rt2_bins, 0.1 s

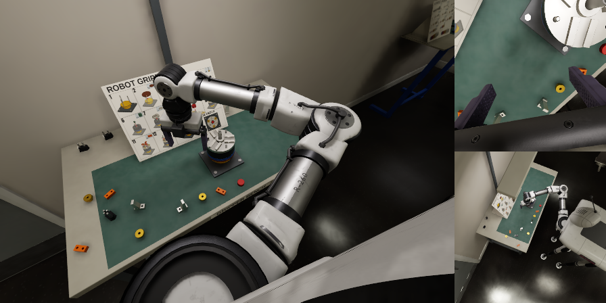R 666 -50 1009, 0 -1 -100, -50 -87 1, 105. Base. Head -21 51. Camera 241 -27 1471, 59 -22 -78, -36 -93 0

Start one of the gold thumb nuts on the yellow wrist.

0 129 150 123 128 127 132 90 128 128 128 128 128
